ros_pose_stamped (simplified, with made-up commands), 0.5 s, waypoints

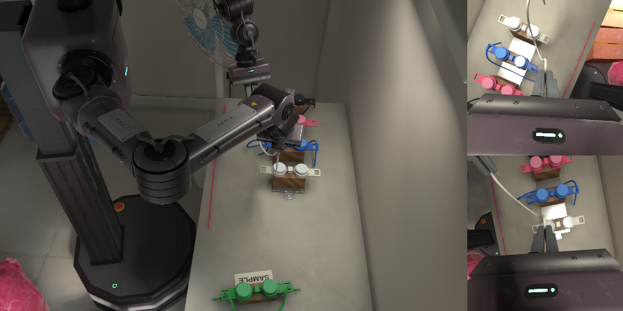R 524 -188 208, 15 46 -87, 95 -32 0, 3. L 474 -36 208, 6 -48 -88, -99 -13 0, 3. Base. Camera 304 -945 1057, 8 65 -76, 99 -13 -1
right_pose: {position: {x: 0.5235, y: -0.1878, z: 0.2079}, orientation: {x: -0.787, y: -0.565, z: -0.202, w: 0.147}}
right_gripper: {position: 0.0032}
left_pose: {position: {x: 0.4741, y: -0.0357, z: 0.2082}, orientation: {x: 0.727, y: -0.639, z: 0.187, w: 0.165}}
left_gripper: {position: 0.0030}
base: {forward: 0.0000, left: 0.0000, turn_left: 0.000}

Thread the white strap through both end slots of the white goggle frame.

right_pose: {position: {x: 0.6344, y: -0.1651, z: 0.1946}, orientation: {x: -0.796, y: -0.549, z: -0.212, w: 0.146}}
right_gripper: {position: 0.0000}
left_pose: {position: {x: 0.5091, y: -0.1082, z: 0.2005}, orientation: {x: 0.766, y: -0.589, z: 0.205, w: 0.157}}
left_gripper: {position: 0.0000}
base: {forward: 0.0001, left: 0.0001, turn_left: 0.000}
